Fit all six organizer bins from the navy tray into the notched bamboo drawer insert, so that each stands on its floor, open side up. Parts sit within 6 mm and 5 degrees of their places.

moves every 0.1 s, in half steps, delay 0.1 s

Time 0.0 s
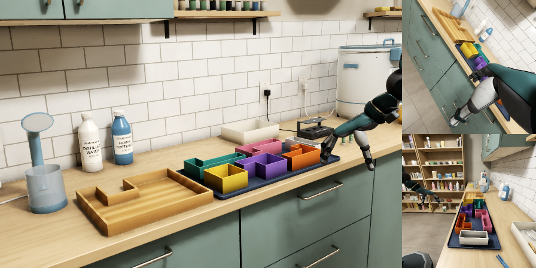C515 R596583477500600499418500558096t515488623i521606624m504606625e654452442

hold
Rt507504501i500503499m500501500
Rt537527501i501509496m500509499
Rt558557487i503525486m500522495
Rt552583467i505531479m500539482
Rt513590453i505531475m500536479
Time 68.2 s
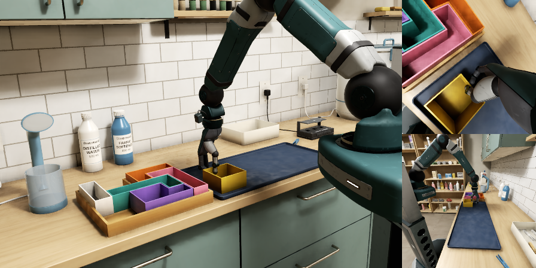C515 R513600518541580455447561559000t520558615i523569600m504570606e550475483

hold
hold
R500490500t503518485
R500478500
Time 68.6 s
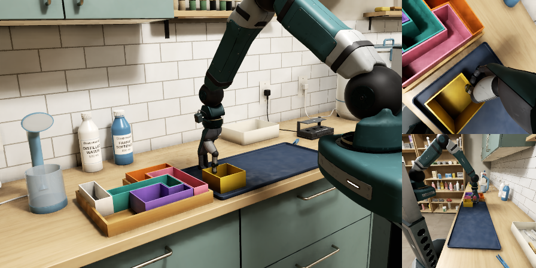C515 R513600518541580455447561559000t520560614i523570599m504572606e550475483

R500458500
R500440500
R496426498500498500500
R486426490500492500500
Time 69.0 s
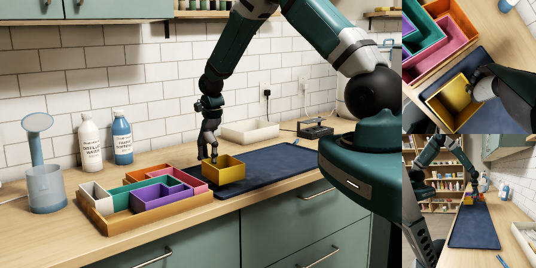C515 R513590518540580455447560559000t520560614i523570599m504572606e552471480

R457440467500474500500
R426458445500456500500
R405478425499444498500
R396492417499440498500
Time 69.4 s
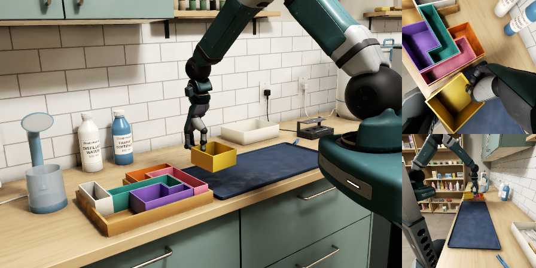C515 R503579510549580466435560546000t520560614i523570599m504572606e552466472

R396502412500436500500
R397502411500436500500
R401502409500436500500
R402502410500436500500
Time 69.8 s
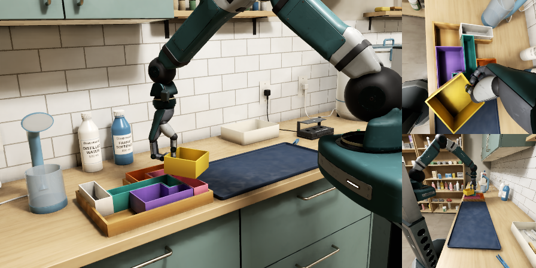C515 R482579493560580491421561512000t520560614i523570599m504572606e541470465

R405502411500436500500
R406502410500436500500
R408502409500436500500
R410504412501436502500
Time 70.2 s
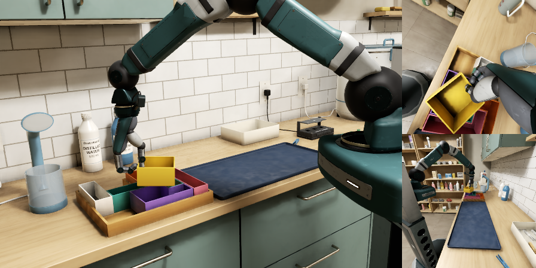C515 R462579475558579518424561476000t520560614i523570599m504572606e530477456

R418510419501440502500
R430518429500448500500
R454522452500466500500
R478520476500482500500
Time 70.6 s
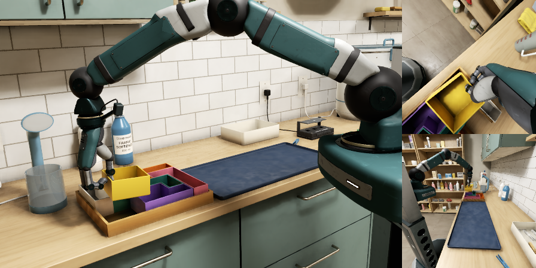C515 R446581460546580539440561448000t520560614i523570599m504572606e520488447

R497512495
hold
R500500500
hold
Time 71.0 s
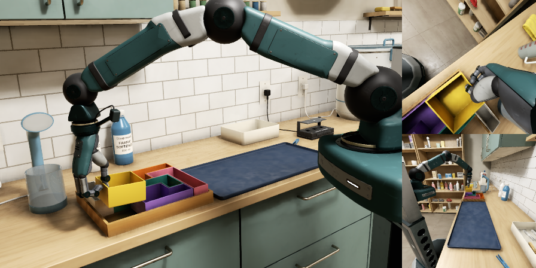C515 R445584458544580541443561445000t520560614i523570599m504572606e517492445

hold
R496502498499498498500
R491504494499496496500
R490506493
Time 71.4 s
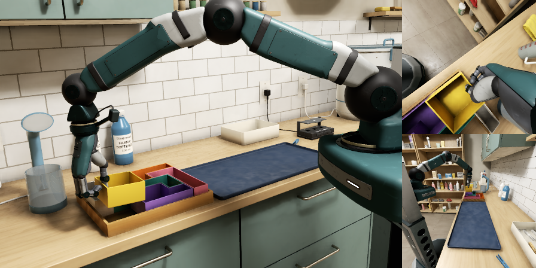C515 R444584458544579541443561445000t520560614i523570599m504572606e517492445

R492508496500498497500
R498514501
R501520502
R503526505
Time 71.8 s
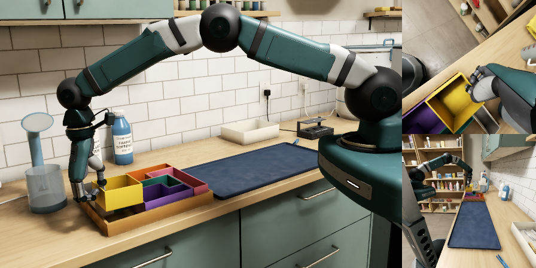C515 R443586457545579542445562444000t520560614i523570599m504572606e515496445

R503526508
R502528506
R500530503
R500532500
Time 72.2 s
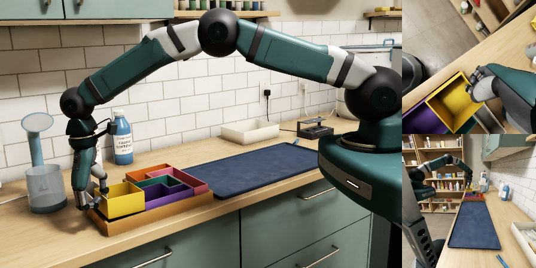C515 R443592458545579542445562444000t520560614i523570599m504572606e514498445

R500530497
R500528497
R499524498
R500514500
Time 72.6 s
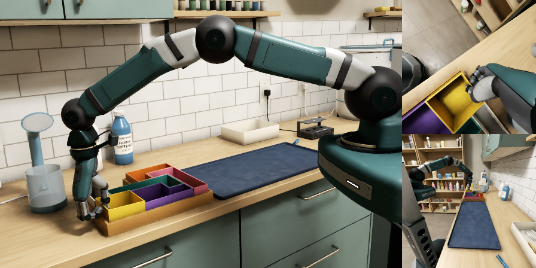C515 R443598458545579542445562444000t521560614i523570599m504571606e513502446

hold
hold
Rt498494504i500499500m500499500
Rt495477510
Rt494475510
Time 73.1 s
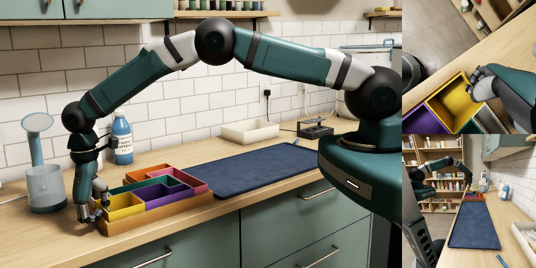C515 R443599458545579542445562444000t520559614i523570599m504571606e512502445

Rt495477508m500501500
Rt499494501m500501500
Rt501504498i500501500m500500501
Rt502508497m500499500
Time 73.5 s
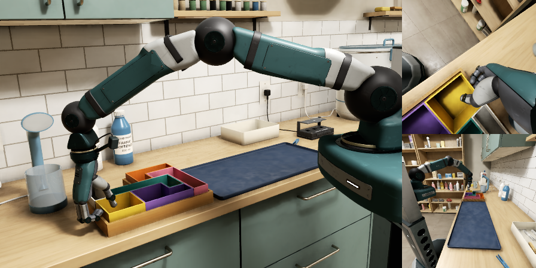C515 R443599458545579542445562444021t515535625i523570599m504571606e512502446

R500502500t502506498
Rt501504499
Rt501503499
R501500502m500500501
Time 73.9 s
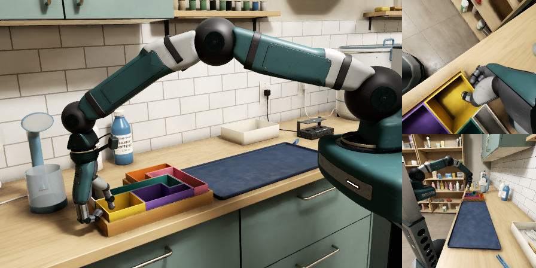C515 R443599458545579542445562444013t517543622i523571599m504571605e512503445

hold
R501498502500500500500
R500490500
R499478498
R498452497t499498501
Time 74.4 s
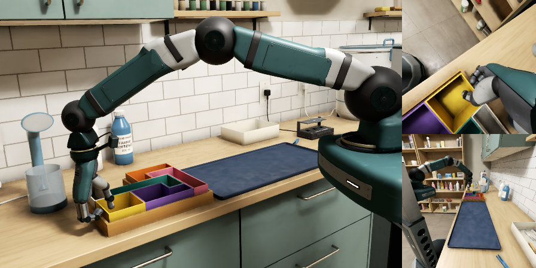C515 R443598458545579542445562443011t517544621i523571599m504571606e513502446

R500430497t499495502
R518420497t498494503
R539422497501500502500t499495502
R565430491500500503500t499497502
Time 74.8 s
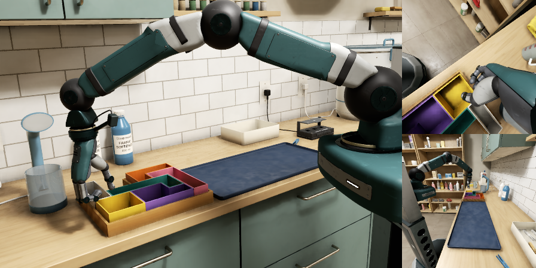C515 R445584458545579542445561443016t516539623i523571599m504571606e516494445

R581442489500500503500t499498501
R569460490500500503500
R545478495
R520492498
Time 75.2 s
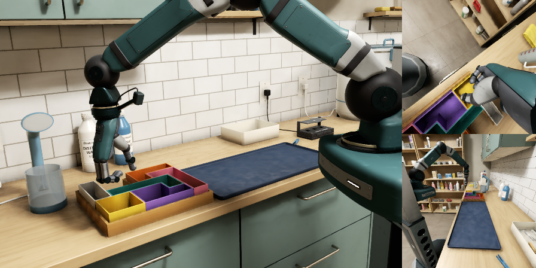C515 R459574456542580543443560444019t515537625i523571599m504571606e528476443

hold
hold
R498500501500500500500
R502498499t514505499i500510505m501513505
R513494498t538520490
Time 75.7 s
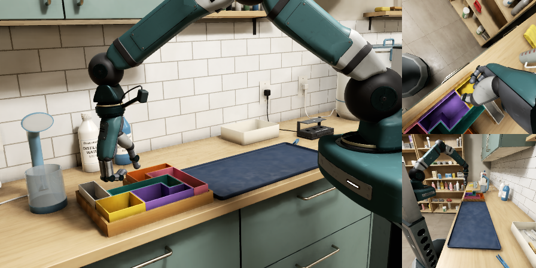C515 R461573456543580543443560444019t515537625i523571599m504571606e530473443

R529486496t548536476i500508504
R557472491t537548462
R584460487t516542462
R599454484t502527474
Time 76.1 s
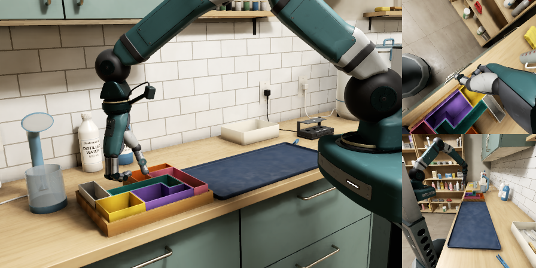C515 R467571455542580543443560444000t565568605i523580605m505583611e535468442

R597456485t496512490
R573466489t497505497
R546478492t497501501
R519490496t498501500
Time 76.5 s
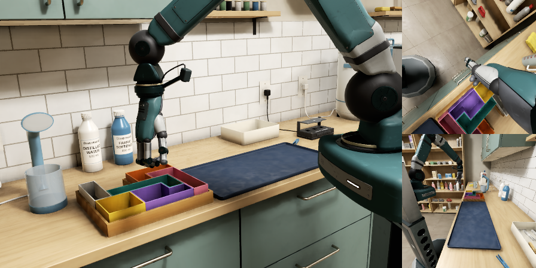C515 R485562452542580543443560443000t566595580i523580605m505584611e552457440

hold
R501500502
hold
hold
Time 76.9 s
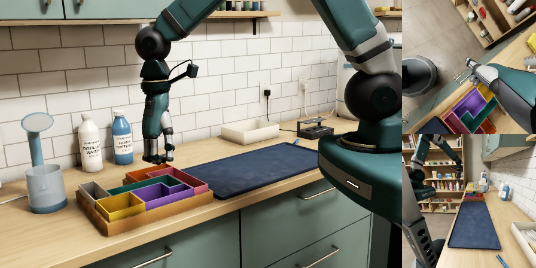C515 R488561451542580543443560444000t564596580i523580605m505584611e555455440

hold
hold
hold
hold
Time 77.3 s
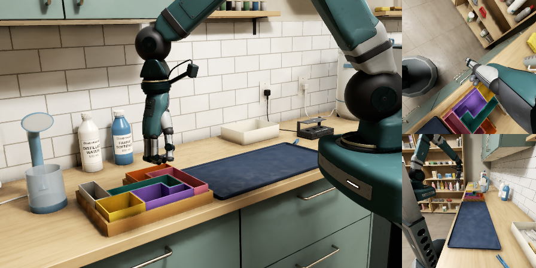C515 R488561451543580543443560444000t564596580i523580605m505584611e555455440

hold
hold
hold
hold
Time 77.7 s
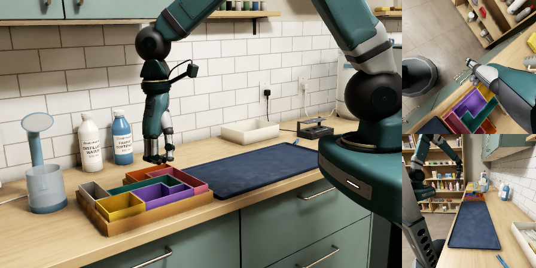C515 R488561451543580543443560444000t564596580i523580605m505584611e555455440

done
